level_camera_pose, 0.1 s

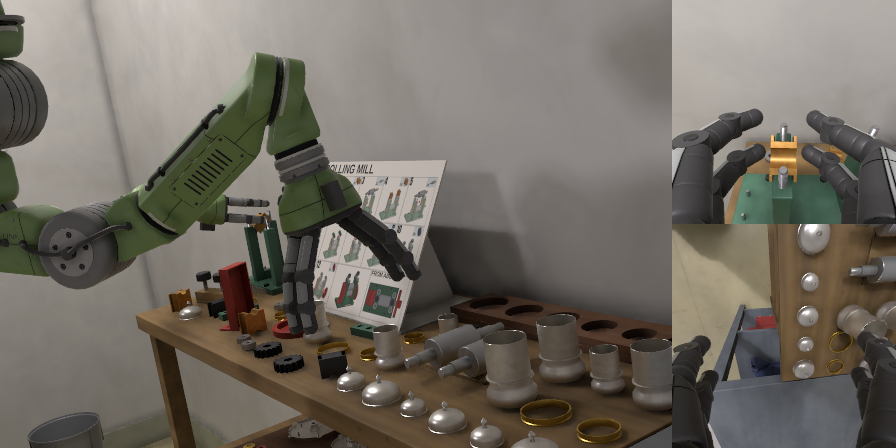R -22 246 971, 20 98 -5, 84 -14 52, 126, tips 18 -74 147, 18 74 147, -18 74 147, -18 -74 147. L -227 259 1936, 82 27 50, 52 0 -86, 38, tips 18 27 147, 18 -27 146, -18 -25 147, -18 25 147. Base. Camera 430, -3 16 99, 98 17 0
R495562493520598495584486552126t500500500i500500500m500500500r500500500 L443565734582527550552500414038t500500500i500500500m500500500r500500500 B500500500

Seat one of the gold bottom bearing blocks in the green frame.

L443565734582527550552500414036t500499500i500501500
